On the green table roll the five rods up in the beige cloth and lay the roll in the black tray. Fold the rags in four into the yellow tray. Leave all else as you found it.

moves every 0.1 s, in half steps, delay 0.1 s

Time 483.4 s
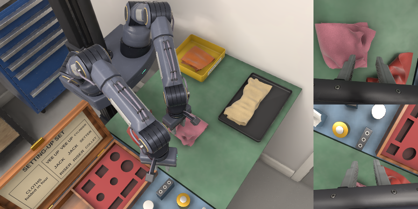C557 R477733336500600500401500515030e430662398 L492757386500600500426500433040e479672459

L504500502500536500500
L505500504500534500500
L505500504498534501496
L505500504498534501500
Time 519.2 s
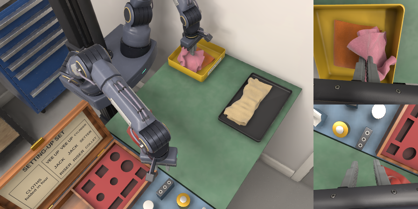C557 R477733336500600500401500515030e430663398 L515756487506600507431509428003e480640527

L509518515507500496500
L509518515506500494500
L508518514504500495500
L508516514504500495500
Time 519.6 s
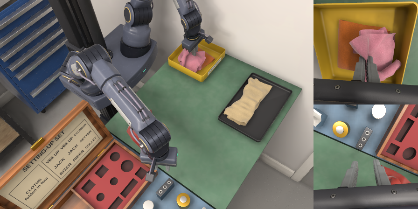C557 R477733336500600500401500515030e430663398 L516759490508599511432513428003e482640524

L508514514505500497500
L506512510
L504508507503500498500
L502502503501500497500
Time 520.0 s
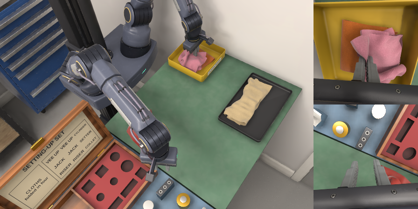C557 R477733336500600500401500515030e430663398 L518762492510599513432517429003e484641521

hold
hold
hold
L500500504
L502504508502500499500
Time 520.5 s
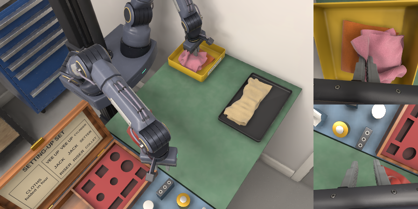C557 R477733336500600500401500515030e430663398 L518762492511599513432517429003e484641521

L504506511
L507508512503500498500
L509510515
L512512516502500496500
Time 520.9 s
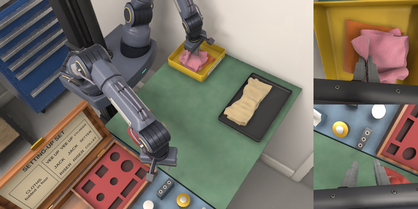C557 R477733336500600500401500515030e430663398 L520764494512598515432519429003e484642520

L511512519502500496500
L510512517503500498500
L509512515503500498500
L507512512
